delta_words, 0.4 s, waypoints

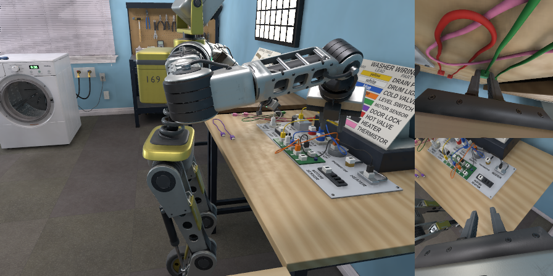R 305 241 660, 27 81 51, 88 0 -47, 28. L 410 499 1553, 67 67 30, -41 0 91, 17. Base. Camera 515, 0 39 92, 100 0 0

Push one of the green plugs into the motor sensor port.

R right 0 L left 34 up 78 near 4 tipnear 10 cw 3 tipleft 4 close 17 B500500500
